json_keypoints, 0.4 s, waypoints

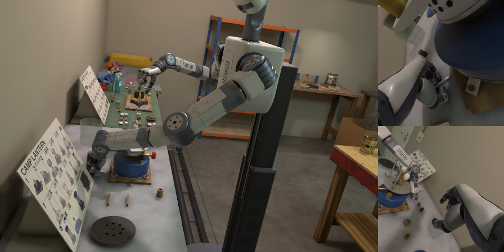R 445 -275 1132, 30 30 -91, 64 64 42, 28, tips 15 17 124, 15 76 125, 6 44 74, -10 41 66, -21 39 60. L 616 26 817, 16 1 -99, -7 100 0, 8, tips 17 -31 106, 18 -64 107, 6 -43 74, -10 -40 67, -22 -39 60. Base. Camera 513 1326 1538, -19 -92 -33, -98 14 15
{"right": {"points": [409.3, -310.9, 1240.6, 429.4, -290.3, 1121.6, 460.2, -259.3, 1142.0], "thumb": [14.9, 16.7, 123.8], "index": [15.4, 76.4, 125.0], "middle": [6.2, 43.5, 74.2], "ring": [-9.8, 40.6, 65.9], "little": [-21.0, 39.0, 59.5]}, "left": {"points": [597.3, 24.3, 935.4, 615.3, 40.0, 817.0, 617.3, 12.1, 816.9], "thumb": [17.5, -30.7, 106.4], "index": [17.8, -63.8, 107.5], "middle": [6.1, -43.5, 74.2], "ring": [-9.9, -40.1, 66.5], "little": [-21.5, -39.2, 59.9]}, "base": [0.0, 0.0, 0.000]}

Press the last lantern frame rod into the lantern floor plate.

{"right": {"points": [409.2, -311.0, 1240.9, 429.3, -290.3, 1121.9, 460.0, -259.4, 1142.2], "thumb": [14.7, 16.1, 123.8], "index": [15.3, 76.4, 124.9], "middle": [6.2, 43.6, 74.3], "ring": [-9.8, 40.7, 65.9], "little": [-20.8, 38.9, 59.6]}, "left": {"points": [597.2, 24.6, 935.4, 615.6, 36.7, 817.0, 617.0, 16.4, 816.9], "thumb": [17.5, -35.7, 106.4], "index": [17.8, -58.9, 107.6], "middle": [6.1, -44.3, 74.4], "ring": [-9.9, -40.2, 66.8], "little": [-21.2, -38.5, 59.4]}}
